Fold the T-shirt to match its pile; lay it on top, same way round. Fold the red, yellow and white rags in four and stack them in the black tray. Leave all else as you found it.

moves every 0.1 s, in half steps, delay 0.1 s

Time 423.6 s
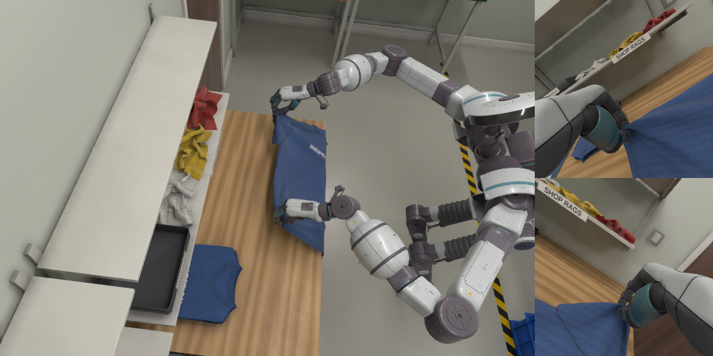C553 R536806564466594504406466509000t523552652i530571655m506567653e666783634 L540816437464593503593536490000t523450651i530429654m506428654e654780340

R447548507502500502500 L462532504501500504500
R447546507 L462530504
R447546507501500504500 L462532504499500504500e482512516
R445546506 L462532504501500506500e484510515
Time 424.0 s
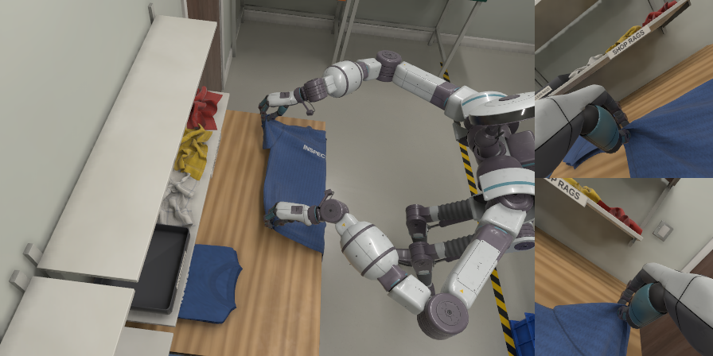C553 R524816565466594504406466509000t523552652i530571655m506567653e660787629 L532823438462592504592538491000t523450651i530429654m506428654e651784343

R445548506501500504500 L464532504501500506500
R445544506501500506500 L464530504501500506500
R448548505501500506500e476520472 L464530504501500506500
R447546507501500506500e476518470 L464528504500500508500
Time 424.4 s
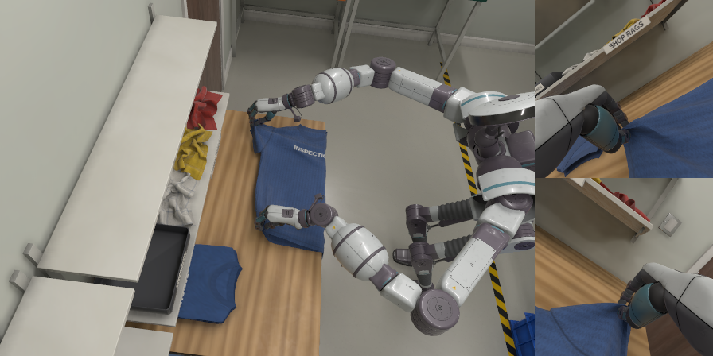C553 R511827566464593504407463509000t523552652i530571655m506567653e653793621 L523831439458591504590542491000t523450651i530429654m506428654e646788348

R452540504501500506500e478520470 L467526503501500506500
R458534503e483518474 L472520504503500507500
R469526503501500504500e486516478 L479518501
R479518503499500504500e491512486 L485512501
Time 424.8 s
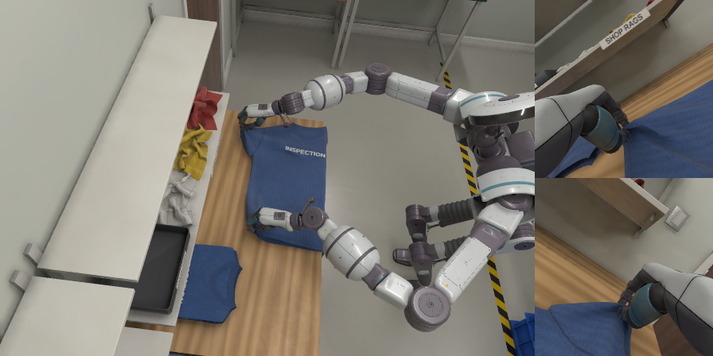C553 R501835567461592504408461509000t523552652i530571655m506567653e650796616 L517836440455589505589545491000t523450651i530429654m506428654e644791350

R489510504e495506493 L494504501500500502500
hold
R500498500502502502500 L500498500500500502500
hold
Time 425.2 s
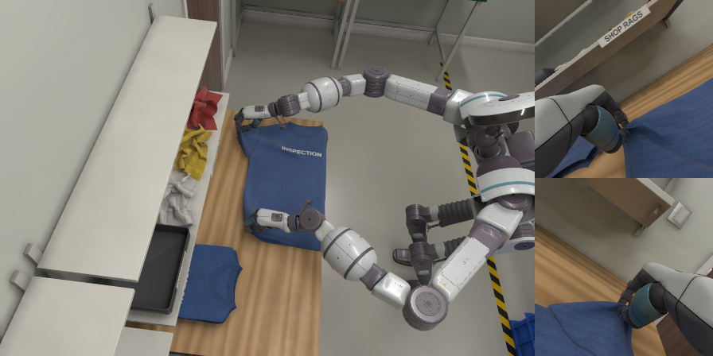C553 R498837567460592504409460509000t523552652i530571655m506567653e648797614 L515838440454589505588547491000t523450651i530429654m506428654e643792351

hold
R500500500
hold
hold
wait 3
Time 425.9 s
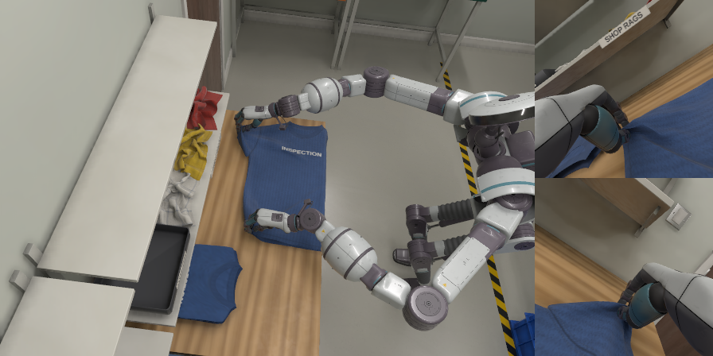C553 R498837567459591505409459509000t523552652i530571655m506567653e648797614 L515837440453588505588547491000t523450651i530429654m506428654e643792351

hold
B505500500
B516500500
B532500500
B545500500
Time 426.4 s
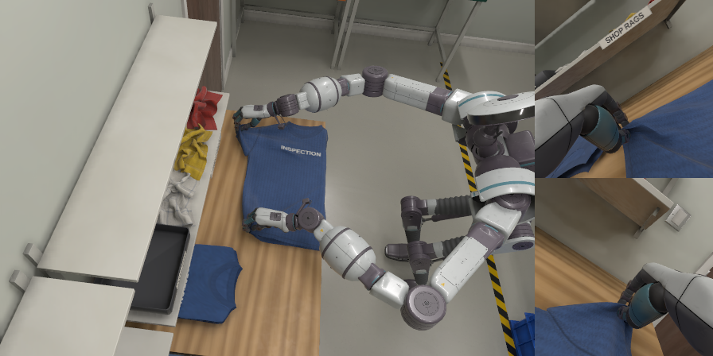C553 R493836568459591505410458509000t523552652i530571655m506567653e642797615 L509836440453588505587548491000t523450651i530429654m506428654e637792352

B554500500
B557500501
B555500501
B546500500
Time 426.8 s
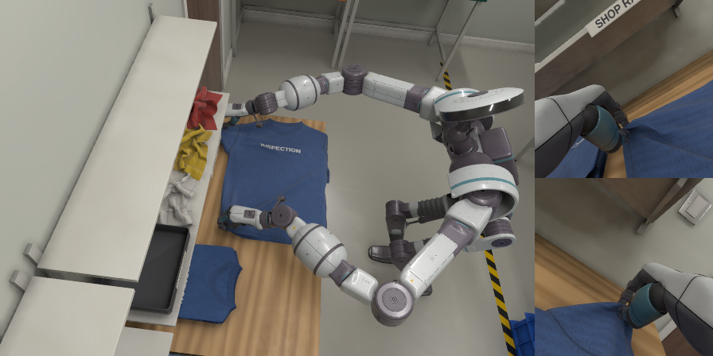C553 R471838570459591504409459509000t523552652i530571655m506567653e624797616 L487838442453588505588547491000t523450651i530429654m506428654e619792354

B533500500
B518500500
hold
hold
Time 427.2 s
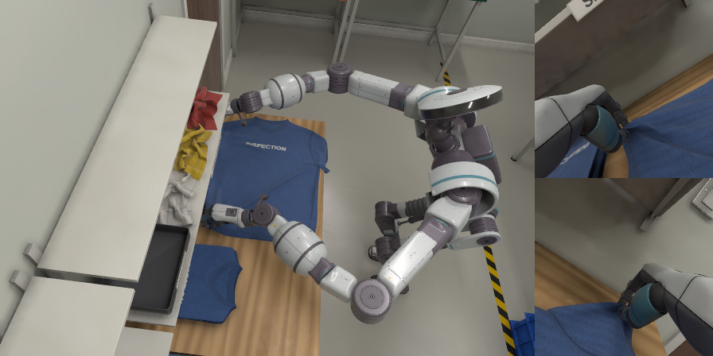C553 R458838571460591505409459509000t523552652i530571655m506567653e608797618 L474838444454589505588547491000t523450651i530429654m506428654e604792356

hold
hold
hold
hold
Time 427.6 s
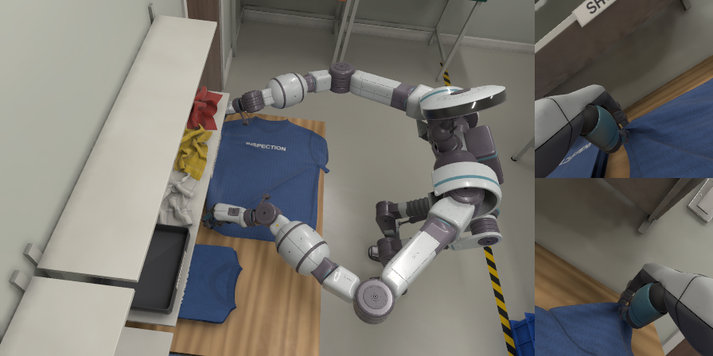C553 R459838571459591505409459509000t523552652i530571655m506567653e609797618 L475838443453588505588547491000t523450651i530429654m506428654e604792356

hold
hold
hold
hold
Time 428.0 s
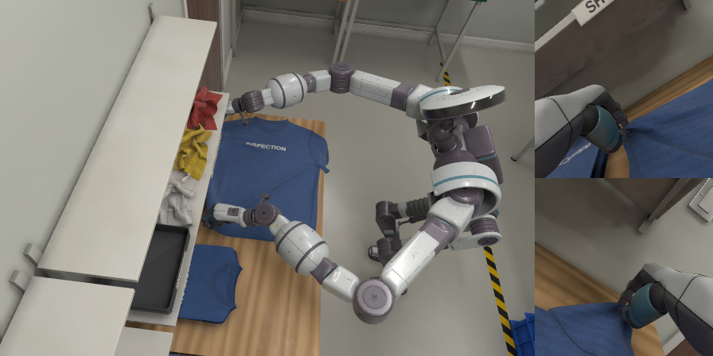C553 R459837571459591505409459509000t523552652i530571655m506567653e609797618 L475837443453588505588547491000t523450651i530429654m506428654e604792356

hold
hold
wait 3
R498502500 L498502500t501484494i499513495
Rt500513495i499487495m500497499 Lt501486495i499512496m500506497
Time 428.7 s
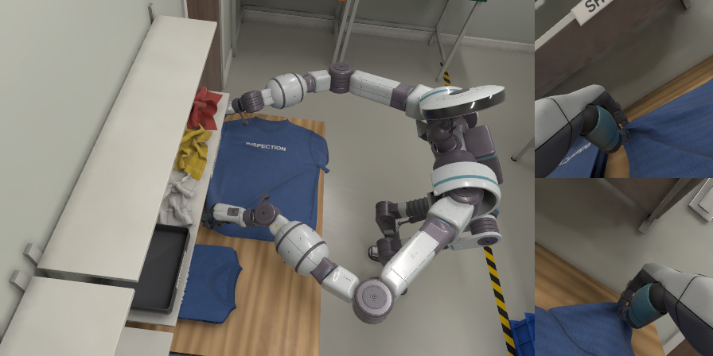C553 R459837571459591505409459509000t523552652i530571655m506567653e609797618 L475838443453588505588547491000t523450651i530429654m506428654e604792356

R498504502t499500499i500495498m500502500 L498504502t500491497i499508497m500504498
R498504502t498494501i500499499m500504501 L498504502t499501501i500501500m500500499
R498504502t499489502i500504500m500508502 L496504499t499509502i500495501m500496501
R498504500i500503500m500505501 L496504499i500496501m500497501
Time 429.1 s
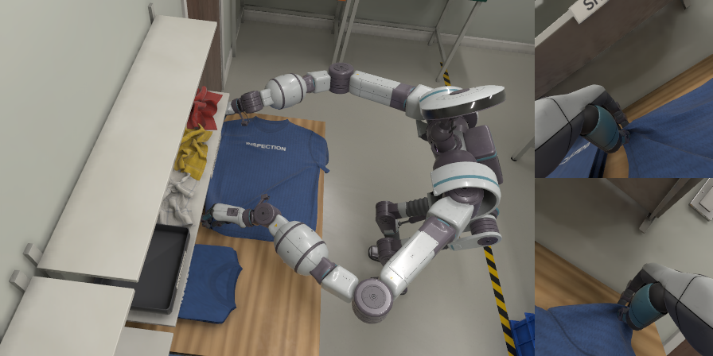C553 R458838572459591505409459509005t522546653i530571654m506572654e608798618 L474838444453588505588547491004t522453652i530429654m506427654e604793356

R496504499t500491501i500505501m500505501 L498504500t499512502i500493501m500494501
R496504499t500498500i500501500m500501500 L498504500t500504501i500498500m500499500
Rt500497500i500504500m500503500 L496504499t500504500i500496500m500497500
R498502500t500501500i500501500m500501500 L496504499t500499500i500499500m500500499
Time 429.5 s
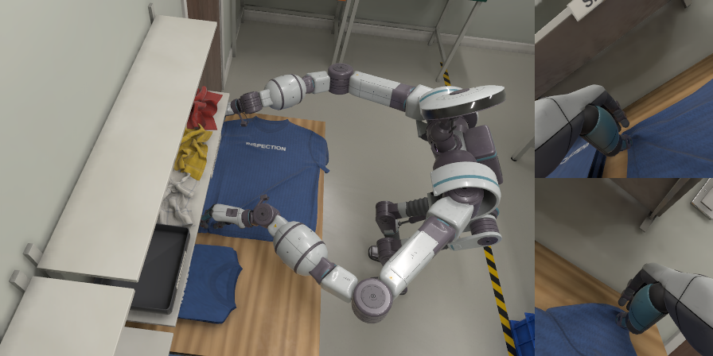C553 R458839571459591505409459509015t522539653i530575655m506576655e608798617 L474839444453588505588547491018t521462654i530424655m506423655e604793356

R498504502t500497500i500504500m500504500 L498504500t500503500i500496500m500496500
R498504502t500499500i500501500m500501500 L498504500t500501500i500499500m500499500
R498504502t500496500i500504500m500504500 L498504502t500504500i500496500m500496501
R496504499t500499500i500501500m500501500 L498504502t500501500i500499500m500499500
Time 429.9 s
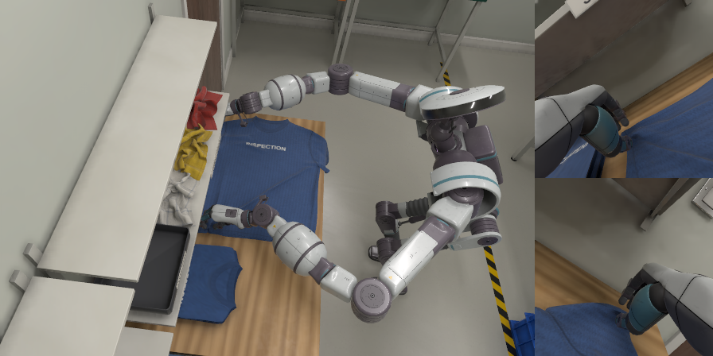C553 R457840572459591505409459509021t521537653i530578655m506579655e608798617 L473840444453588505588547491023t521464653i530420655m506421655e603793357

Rt500496500i500504500m500504500 L498504502t500504500i500497500m500496500
R498504502t500499500i500501500m500501500 L498504500t500501500i500500499m500499500
R497504503t500496500i500504500m500504500 L498504500t501504500i500497500m500496500
R498504502t500499500i500501500m500501500 L496504499t501501500i500499500m500499500
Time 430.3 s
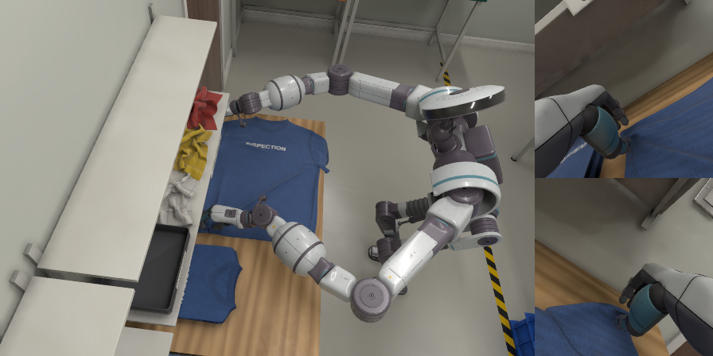C553 R456841572459591505409459509027t521535653i530582655m506582655e607799616 L473841444453588505588547491028t521466653i530418654m506418655e603794357

R498504500t500496500i500504500m500504500 Lt500504500i500496501m500496500
R498504500t500494500i500506500m500506500 L498502502t500506500i500493500m500494500
Rt500490500i500509500m500509500 L498502502t500509500i500490500m500491500
Ri500508500m500508500
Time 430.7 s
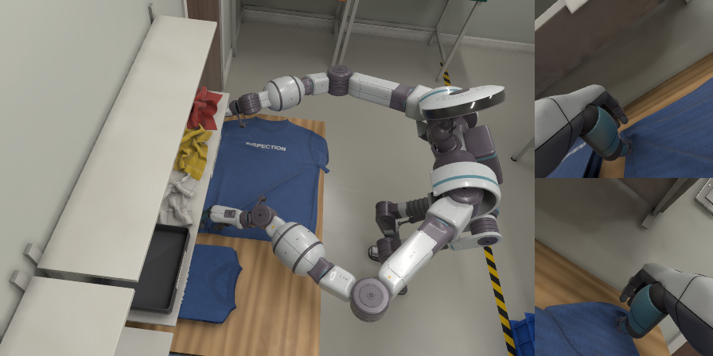C553 R456841572459591505409459509040t521528654i530588655m506589655e607799615 L472841444453588505588547491042t521473654i530411655m506411655e603794358

Rt500495500
Lt500502500
Rt501500500i500499500m500499500 Lt500501500i500501500
R500494500t500499500i500501500m500501500 L500494500t500501500i500499500m500499500
R500486500i500501500m501500500 L502486500
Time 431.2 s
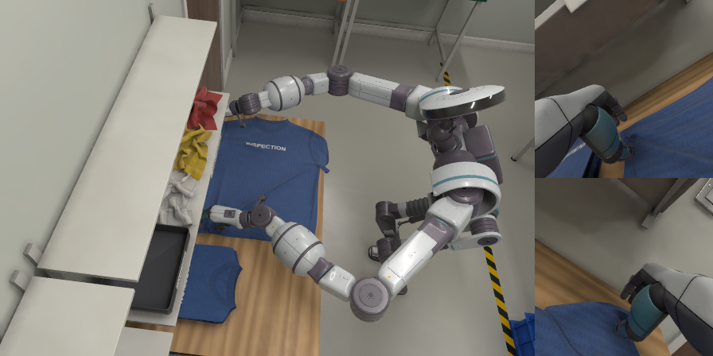C553 R456841572459591505409459509049t521523654i530593655m505593655e607799616 L472841444453588505588547491049t521477653i530407655m506407655e603794358

R502476500t500498500i500502500m500502500 L504476499t500502500i500498500m500498500
R504468499t500499500i500501500m500501500 L506470499t500501500i500499500m500499500
R506464499t500497500i500502500m500502500 L508466500t500503500i500498500m500498500
R510466500t500499500i500501500m500501500e505478513 L510464500t500501500i500499500m500499500e502478492
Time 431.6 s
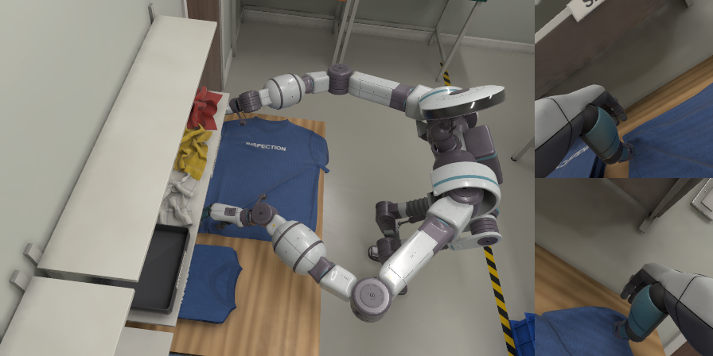C553 R457835572459591505409459509052t521522653i530594655m506594655e607797617 L473836444453588505588547491052t521478653i530405655m506405655e603792357

R521470499500498498500t500498500i500502500m500502500 L516466502t500502500i500498500m500498500e504476491
R531470497500496498500i500501500m500501500 L523470505500498498500i500499500m500499500
R548472494499492496500t500498500i500501500m500501500 L532474511499496494500t500502500i500499500m500499500
R563476494499490494500 L541476517500494492500
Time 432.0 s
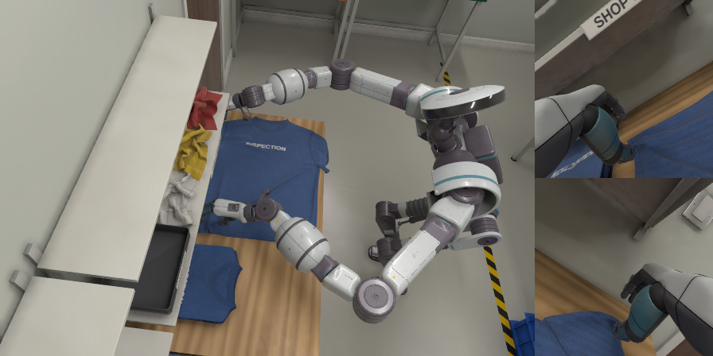C553 R462829571460591504409460507056t521520653i530596655m506596655e611793623 L477829444454589504588546492056t521480653i530404655m505404655e604788355

R576476492500486492500i500501500m500501500 L550476524498492489500i500499500m500499500
R586478491498484489500e551478555 L556478525498490489500
R592480490498482489500t500499500i500501500e553474555 L559478528499488487500t500501500i500499500e493482505
R594480490499482487500i500501500m500501500e554474551 L563478529499488487500i500499500m500499500e490480508
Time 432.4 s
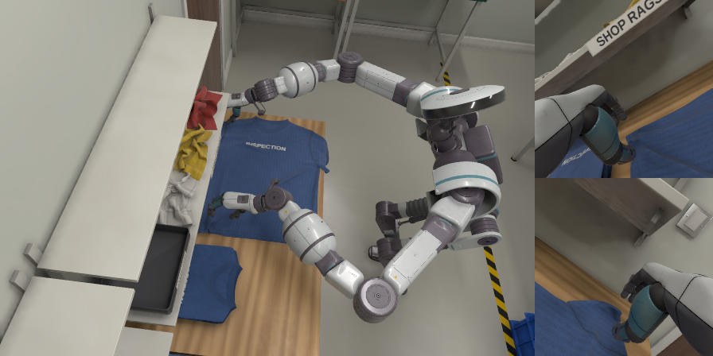C553 R479824569465593500407465498057t521519653i530597655m506597655e622789634 L488824449460592501592540498058t521481653i530403655m505403655e604785355

R589478489499482487500i500501500e550474544 L565478529499488487500e487482511
R582478490501482488500e545476537 L565480529499486487500
R574480488500482490500e542478532 L563478529499486487500
R568478489500484490500 L563476529499486487500
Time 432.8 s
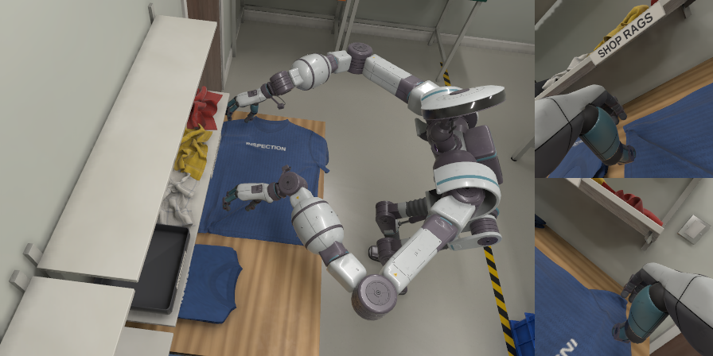C553 R498819567471596497405471485059t521518653i530598655m506598655e632784643 L503820455468595498594532507059t521482653i530402655m505402655e601782357

R565478486502486490500 L567476529501486486500
R562476481504486491500 L569476530501484488500
R559476476504484491500 L571478530501484488500e475484529
R557476474507484489500 L573478533501482486500e473482531
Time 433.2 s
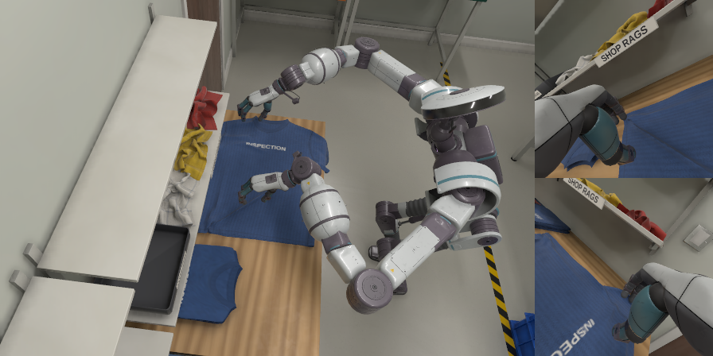C553 R513814564477597496406477474059t521518653i530598655m506598655e638781647 L518815462476597496595525517059t521482653i530402655m505402655e597780361

R556476471508484490500 L575476533503480486500e469484536
R556478468510484492500 L578476534503480486500
R555478465512484492500e500476502 L580476536503480486500e468472544
R551474462512484492500 L582474537503478486500e468438544
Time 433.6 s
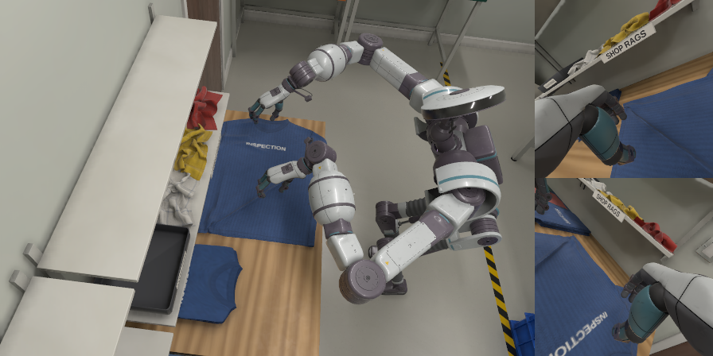C553 R525810558483598501409484462059t521518653i530598655m506598655e639776648 L534810469485599497594515531059t521482653i530402655m505402655e591776368

R550476460512484490500 L586474536503478486500e472412543
R550478460512484490500 L586476536503478486500e477398546
R541478462512484492500 L579478532503478486500e482404545
R536482467512486494500e480482487 L569480530503480486500e484412544
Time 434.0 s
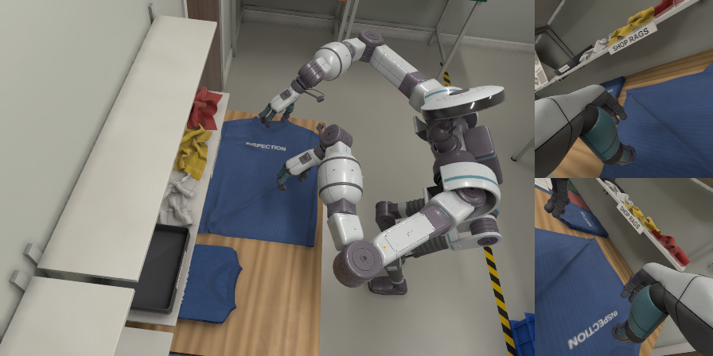C553 R536804550487599508414493450059t521518653i530598655m506598655e636772646 L553804477493600499588507546059t521482653i530402655m505402655e586757377

R526488475509490496500 L552486522503484488500e494430538
R517486481507494497500 L537486517502488492500e498442528
R510500490 L523498509e498470516
hold
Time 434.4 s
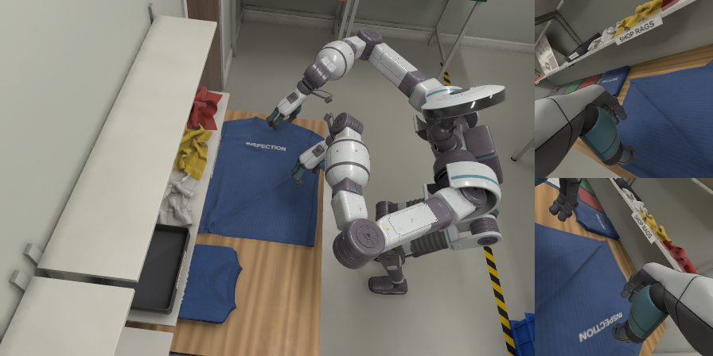C553 R541802546489598513417498445059t521518653i530598655m506598655e635770645 L563802481499600500583501555059t521482653i530402655m505402655e585747382

hold
hold
hold
B500499501
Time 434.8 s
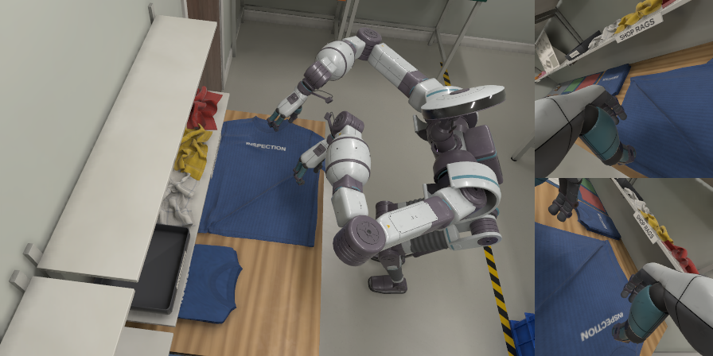C553 R542802545489598514417499444059t521518653i530598655m506598655e634769645 L564802481500600500583500556059t521482653i530402655m505402655e585745383

B500497502
B500494504
B499492506
B499489509
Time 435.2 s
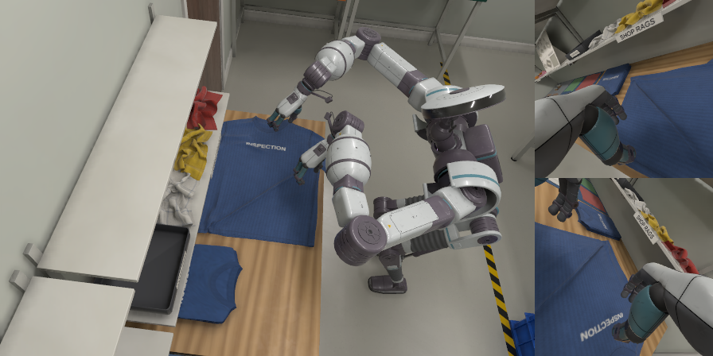C553 R541802545489598514417499444059t521518653i530598655m506598655e633769646 L564802482500600500582500557059t521482653i530402655m505402655e587745383

B499487510
B500485512
B500483513
B499481515
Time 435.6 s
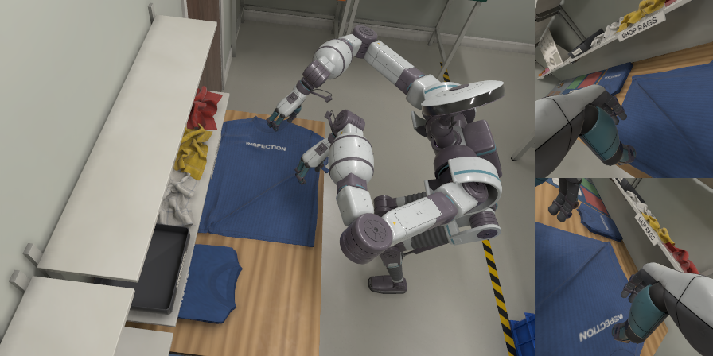C553 R540802545489598513419499441059t521518653i530598655m506598655e628769649 L566802483500600500580500560059t521482653i530402655m505402655e591745385

R500500500 B499479516
B499476518
B499474519
B499473521
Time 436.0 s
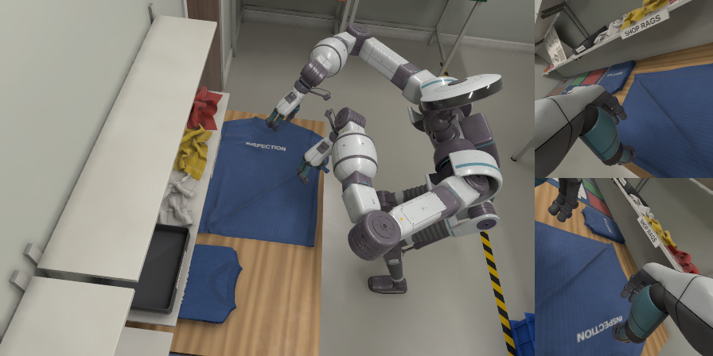C553 R539802546488598513423499437059t521518653i530598655m506598655e621769654 L568802485500600500577500564059t521482653i530402655m505402655e599745388

B499472522
B499470524
B499468525
B499466526
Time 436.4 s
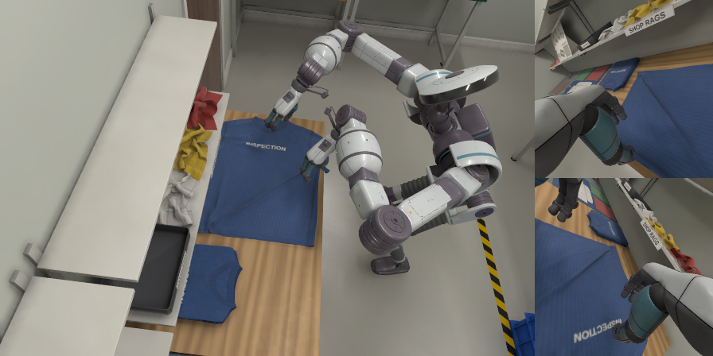C553 R537802546487598512427499432059t521518653i530598655m506598655e614769658 L570802486500600500573500568059t521482653i530402655m505402655e605745392

B499465526
B499464527
B499463529
B500462530
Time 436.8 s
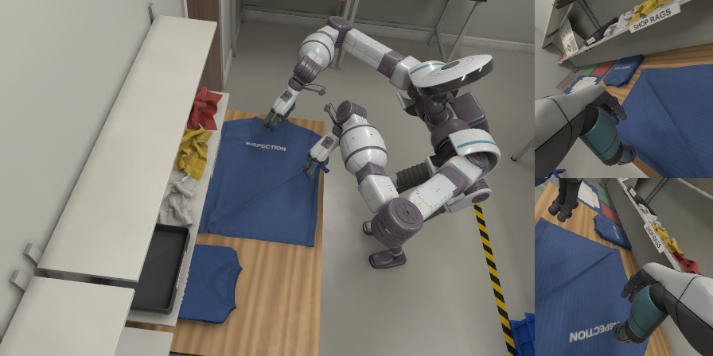C553 R535802546486598511433499426059t521518653i530598655m506598655e603769664 L572802490500600500567500574059t521482653i530402655m505402655e615745398

B500461530
B499461530
B499460530
B499460531
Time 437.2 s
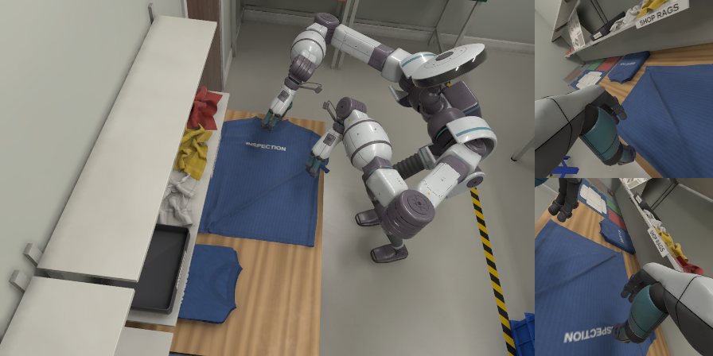C553 R532802546485598509440499420059t521518653i530598655m506598655e589769670 L574802493500600500560500580059t521482653i530402655m505402655e626745406

B499460531
B499460531
B499459531
B499459532
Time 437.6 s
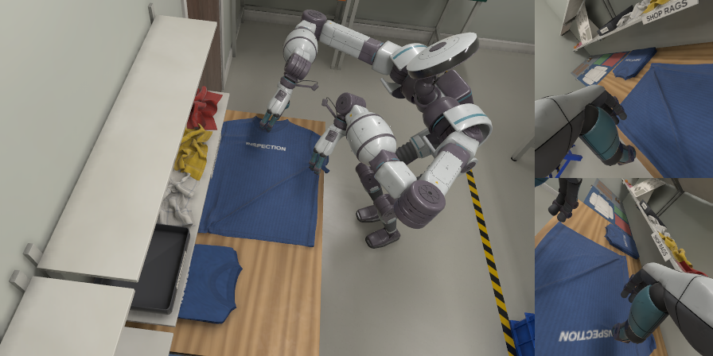C553 R530802546484598508447499415059t521518653i530598655m506598655e575769674 L577802497500600500552500585059t521482653i530402655m505402655e636745415

B499460531
B499461530
B499461530
B499462530
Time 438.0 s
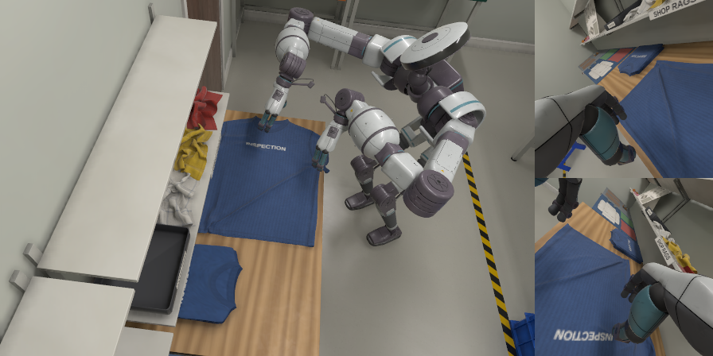C553 R527802545484598506456499410059t521518653i530598655m506598655e556769678 L579802502500600500543500590059t521482653i530402655m505402655e647745427

B499463529
B499464528
B499464527
B499466526
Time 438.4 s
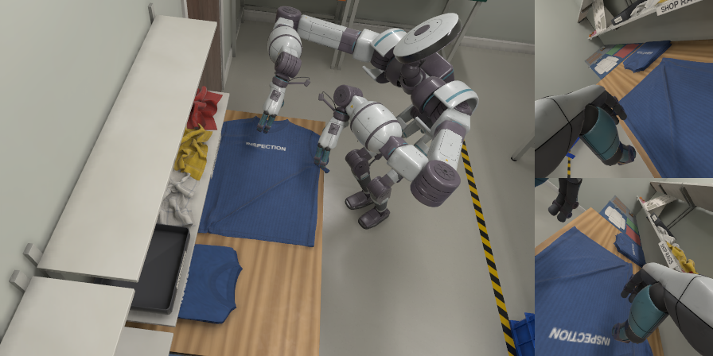C553 R525802545483598505463499407059t521518653i530598655m506598655e546769679 L580802505500600500536500593059t521482653i530402655m505402655e653745435

B499467525
B499469524
B499471523
B499472521
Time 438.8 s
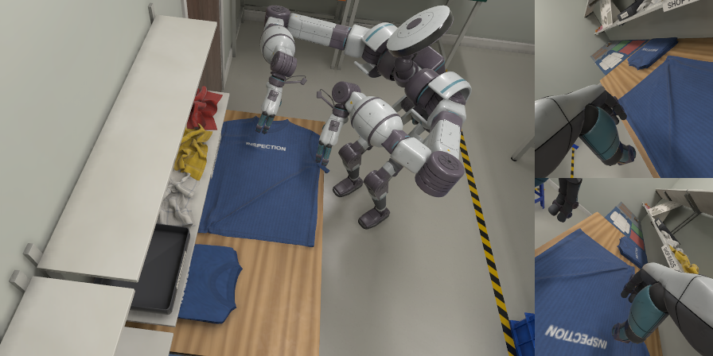C553 R523802544483598504471499404059t521518653i530598655m506598655e533769679 L580802509500600500529500596059t521482653i530402655m505402655e659745444

B499474520
B500476519
B500478517
L500500498 B499480515
